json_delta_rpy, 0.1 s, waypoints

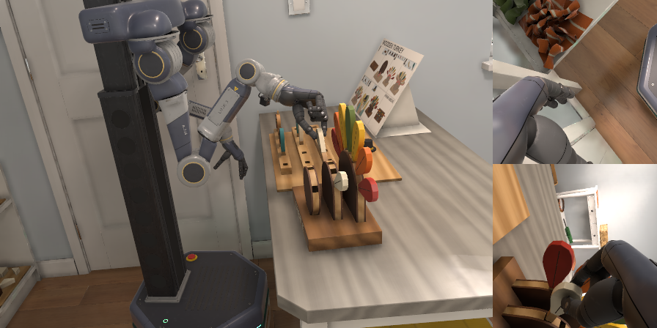R 474 -241 935, 31 -61 -73, 94 31 13, 1, tips 16 34 124, 16 56 125, 7 45 63, -10 43 56, -22 41 51. L 92 360 562, -42 0 -91, -91 0 42, 96, tips 15 12 123, 21 -106 124, 4 -106 125, -13 -107 122, -28 -104 102. Base. Camera 470 -1275 1310, -17 90 -40, 99 13 -11

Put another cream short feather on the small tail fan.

{"right": {"position": {"x": 1.3, "y": -8.0, "z": -5.1}, "rotation": {"roll": 0.4, "pitch": -0.3, "yaw": -0.1}, "grip": 0.00, "thumb": {"thumb_x": 1.7, "thumb_y": 13.9, "thumb_z": -4.2}, "index": {"index_x": 2.1, "index_y": -12.4, "index_z": -4.4}, "middle": {"middle_x": 0.0, "middle_y": 0.0, "middle_z": -0.1}, "ring": {"ring_x": -0.2, "ring_y": 0.3, "ring_z": -0.3}, "little": {"little_x": 0.6, "little_y": -0.8, "little_z": 0.2}}, "left": {"position": {"x": 0.1, "y": 0.5, "z": -0.3}, "rotation": {"roll": 0.0, "pitch": -0.2, "yaw": 0.0}}, "base": {"forward": 0.1, "left": 0.5, "turn_left": 0.0}}
